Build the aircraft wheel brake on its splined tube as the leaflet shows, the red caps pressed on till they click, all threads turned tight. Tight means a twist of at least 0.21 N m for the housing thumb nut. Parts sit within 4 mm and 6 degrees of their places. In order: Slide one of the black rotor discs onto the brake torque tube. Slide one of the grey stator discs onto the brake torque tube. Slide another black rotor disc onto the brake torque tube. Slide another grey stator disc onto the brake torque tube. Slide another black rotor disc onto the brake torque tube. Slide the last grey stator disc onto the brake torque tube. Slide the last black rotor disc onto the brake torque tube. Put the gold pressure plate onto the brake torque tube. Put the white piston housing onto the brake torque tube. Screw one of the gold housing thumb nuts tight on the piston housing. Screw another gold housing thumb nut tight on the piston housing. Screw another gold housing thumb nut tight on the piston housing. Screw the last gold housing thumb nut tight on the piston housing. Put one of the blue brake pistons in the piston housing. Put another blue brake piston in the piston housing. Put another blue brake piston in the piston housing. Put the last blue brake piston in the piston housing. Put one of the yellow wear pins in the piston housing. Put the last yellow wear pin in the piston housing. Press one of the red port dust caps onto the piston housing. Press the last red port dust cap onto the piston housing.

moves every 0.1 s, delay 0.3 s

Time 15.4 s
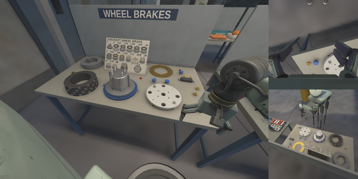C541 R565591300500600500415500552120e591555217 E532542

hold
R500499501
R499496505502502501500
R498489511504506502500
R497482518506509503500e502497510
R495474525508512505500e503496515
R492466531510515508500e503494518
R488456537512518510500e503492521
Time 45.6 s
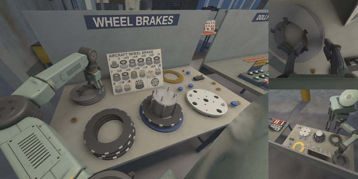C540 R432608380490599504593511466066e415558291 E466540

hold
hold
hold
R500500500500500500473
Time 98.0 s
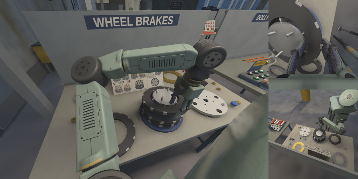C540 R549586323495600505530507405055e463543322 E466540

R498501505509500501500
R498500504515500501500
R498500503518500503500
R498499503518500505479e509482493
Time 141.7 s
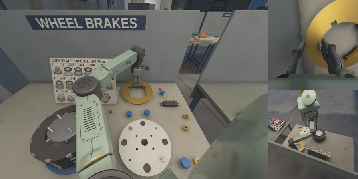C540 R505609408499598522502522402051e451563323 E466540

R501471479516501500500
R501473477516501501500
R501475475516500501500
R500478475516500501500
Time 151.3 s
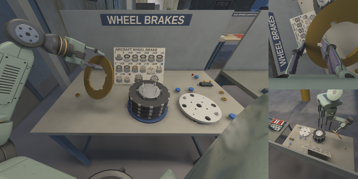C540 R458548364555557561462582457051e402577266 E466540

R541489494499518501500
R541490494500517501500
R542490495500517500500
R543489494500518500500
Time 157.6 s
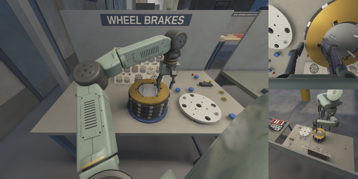C540 R543585359503600499400503500059e462547323 E466540

R527496498500480500540
R533511498500470500540
R532515498500462500538
R527513497501460500500e519499503
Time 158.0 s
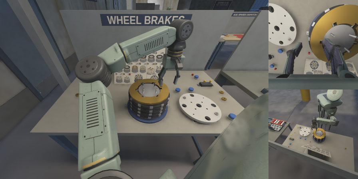C540 R547576359504600500400504494074e467542323 E466540

R528514497501459499500e521506506
R531517498500458499500e524505505
R533519498500458500500e528505505
R535518497501458500500e531511506
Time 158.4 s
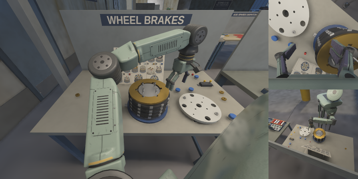C540 R561582358503600502417503444108e477541324 E466540

R534518497501459500500e531511504
R533518497500459499500
R534517497500459499500
R535518497500457499500
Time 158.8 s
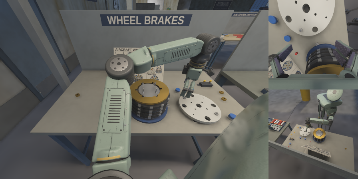C540 R575589357501600503466504406120e490544327 E466540

R534519497501458500500
R534518497501458500500
R533517497500459499500
R532517497500458499500
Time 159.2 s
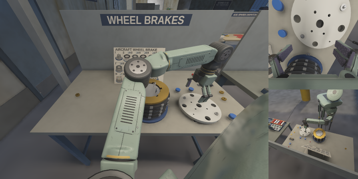C540 R590597355499600503528503404120e505547326 E466540

R530517497500458499500
R529516497501460499500
R529516497501464500500
R528515498500471500500
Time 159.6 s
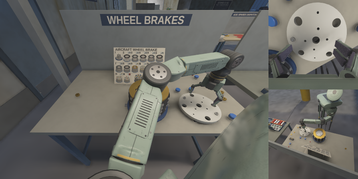C540 R604605354497600502579503439120e521550323 E466540

R523513498500478499500
R514508499501486499500
R505503500
R501501500500499500500
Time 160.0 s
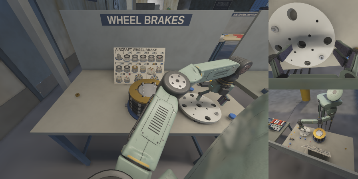C540 R617612353497600500599503488120e536556318 E466540

hold
hold
hold
hold
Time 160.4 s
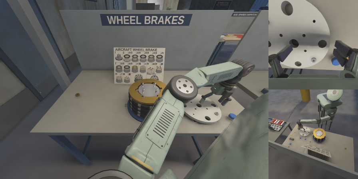C540 R620614353497600501600503501120e540558316 E466540

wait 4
R500501501
hold
hold
hold
R500508500
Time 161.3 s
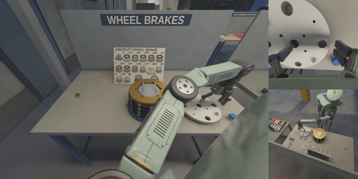C540 R620614353497600501600503501120e540558316 E466540

R500515500
R500518500
R500516500
R500511500
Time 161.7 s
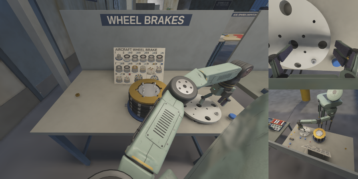C540 R620617353497600500600503501120e540559316 E466540

hold
hold
hold
R500500500500500500471
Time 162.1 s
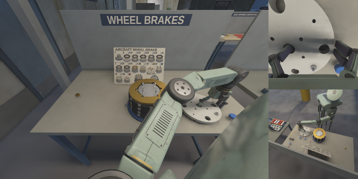C540 R620622353497600500600503501120e539562317 E466540

hold
hold
hold
hold
R500500500
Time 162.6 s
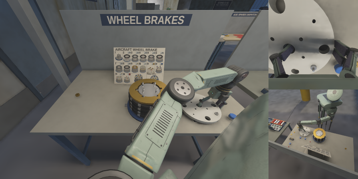C540 R620622353497600501600503501112e539562317 E466540

hold
hold
hold
R500499501
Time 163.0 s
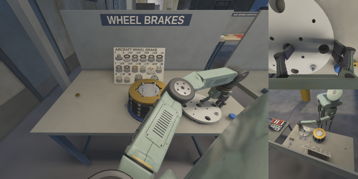C540 R621622353497600500600503501106e539562317 E466540

R499497501500501499500
R499493500500501497500
R499489501500501495500
R499486501500501492500
R498484501500501491500
R497481501500501489500
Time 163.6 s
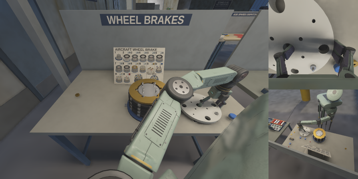C540 R620621353499600500600501501106e538561318 E466540

R495478500500501487500
R494475500500501485500
R493471500500501486500
R492460500500501488500
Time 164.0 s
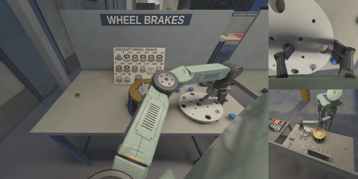C540 R620616353516599501599484502106e526557323 E466540

R489452500500501491500
R481447500
R476446500e486484496
R473447500e487488497
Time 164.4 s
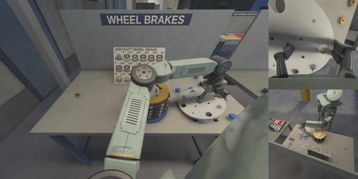C540 R617604353539592501592461501106e507553328 E466540

R471449501e487492498
R470449501e489494498
R469450501e491495498
R466452501e487487495
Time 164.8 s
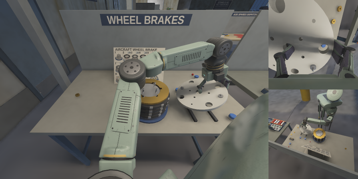C540 R606584353540592501592460500106e498548327 E466540

R462457502e481482492
R457463502e476484492
R452470502e471488492
R449479502500501503500e466493492
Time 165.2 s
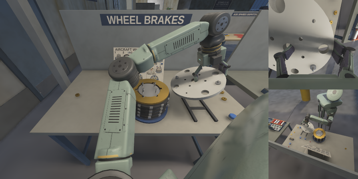C540 R593565354540592500592460501106e491546327 E466540

R448488503e464498492
R446493503e463501492
R446495503e464502490
R447495503e466502488
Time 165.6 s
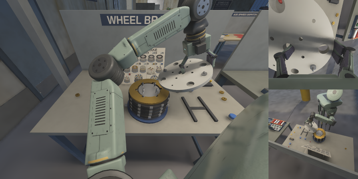C540 R572555356541591501591459499106e476543325 E466540

R451500503e469505489
R459508502e473506490
R468514501e476503489
R475514501e482503491
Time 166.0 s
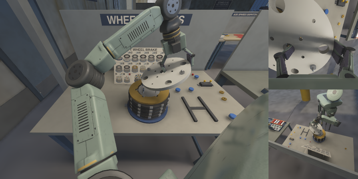C540 R549555357541591501591459499106e458546321 E466540

R483511500e489502494
R490509500e495501497
R495505499e499499499
Re502495500
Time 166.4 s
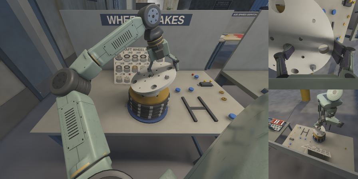C540 R537563358541591500591459500106e445551317 E466540

hold
R499494499500501505500
hold
R499495499500500505500
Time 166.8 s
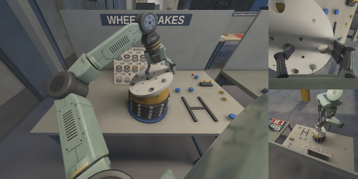C540 R535567358541591500591459500106e443554316 E466540

hold
hold
hold
hold
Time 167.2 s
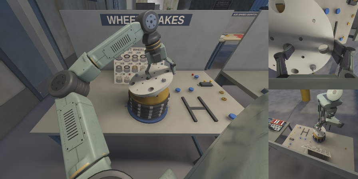C540 R535567358539592500592461499106e444553316 E466540

hold
R498494498501500504500
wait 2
R499495499
hold
R499498499500500504500
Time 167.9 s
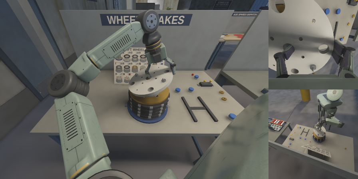C540 R535566358538592500592462499106e444552316 E466540

R499504499500499506500
R500507499500499507500
R500507499500500507500
R499504500500500506500
hold
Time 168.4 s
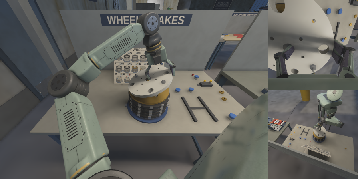C540 R535569358536593501593464500106e444553316 E466540

hold
R499494498500500504500
hold
R499496499
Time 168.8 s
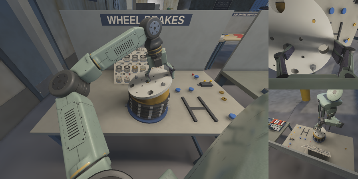C540 R535572359534594500594466500106e444553316 E466540

R499498499500500504500
R500500499500500505500
R500500499500500506500
R501499499500500506500
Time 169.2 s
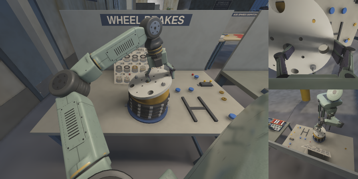C540 R535572358533594500594467500106e444553317 E466540

R502499499500500505500
R502500499500500505500
R502501499500500505500
R503501499500500505500
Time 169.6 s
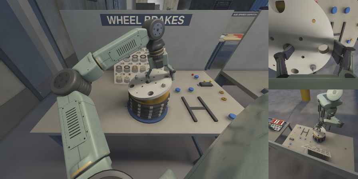C540 R536574358529596500596471500106e446552317 E466540

R503502499500500504500
R504502500500500504500
R503502500500500504500
R503500500500500506500
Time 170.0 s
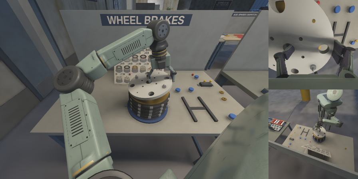C540 R537576358523597501597477500106e449550318 E466540

R503499499501500506500
R503499499501500506500
R503500499501500506500
R503500499500500506500
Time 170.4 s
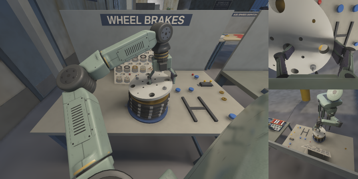C540 R538579359519598500598481500106e451549319 E466540

R503500499500500506500
R503500499501500505500
R503500499501499505500
R504500499501499506500
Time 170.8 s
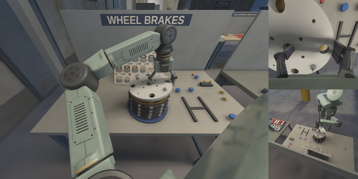C540 R538581359512599500599488500106e453548320 E466540

R504500499500500506500
R504500499500500505500
R503500499501499505500
R503500499501499505500
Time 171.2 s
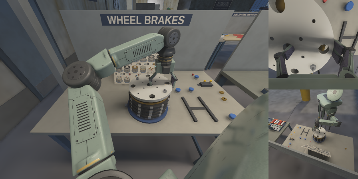C540 R538583358506600500600494500106e456547320 E466540

R504500499
R504500499501500504500
R504500499501500505500
R504500499
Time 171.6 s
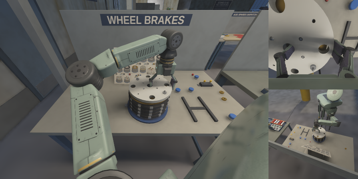C540 R538586359502600500600498500106e458547321 E466540

R504500499500499504500
hold
R504499499
hold
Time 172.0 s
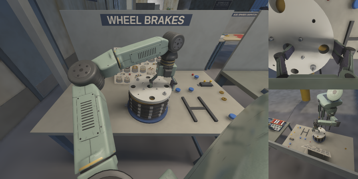C540 R539588359499600500600501500106e459547322 E466540

hold
R502502499501499504500
R501504499
R500507500501499505500
R499507500
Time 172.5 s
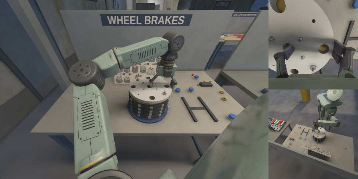C540 R539588359499600499600501500106e460547322 E466540

hold
hold
hold
R500495500500500503500
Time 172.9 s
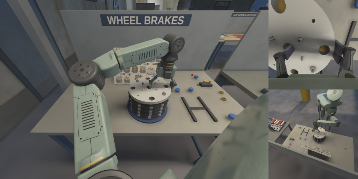C540 R538589359497600501600503500106e459547322 E466540

hold
hold
hold
R500494499
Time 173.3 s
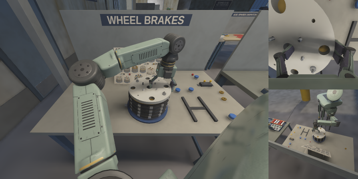C540 R538589358496600500600504500106e460546321 E466540

hold
hold
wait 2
R500503499500500500510
R500507499
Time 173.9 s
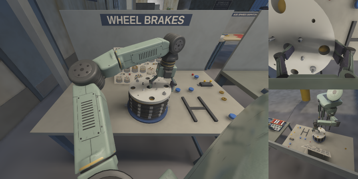C540 R538589358497600501600503500106e460546321 E466540

R499508499
R499505500499499501500
hold
R500501500500500500500
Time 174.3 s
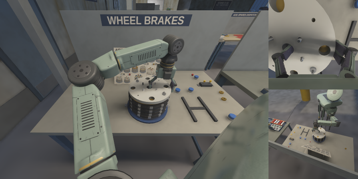C540 R538591359497600501600503500114e459547322 E466540

hold
R500500500
R500499500
hold
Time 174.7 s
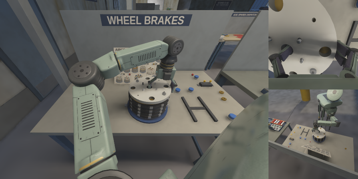C540 R538591359497600500600503500116e459547322 E466540

R500499500
R500499500
R500493500
R500484500
R497475500500499500460
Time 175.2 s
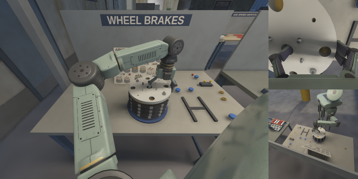C540 R538591359497600500600503500116e459547322 E466540

R490471501500497500460
R477472504500494500460
R460475507500490500460
R447482509500486500460
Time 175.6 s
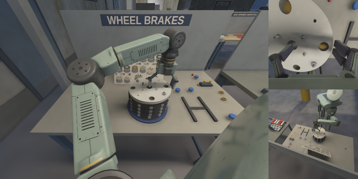C540 R537583359497600500600503501116e460544321 E466540

R441493510500484500460
R440501510500483500460
R438505511500482500500e465508479
R439509511500483500500
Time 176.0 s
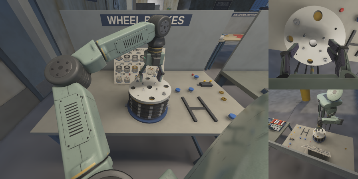C540 R519574362498600500598502518085e451540314 E466540

R441513510500485500500
R442516510500485500500
R441518510500484500500
R442520510500484500500
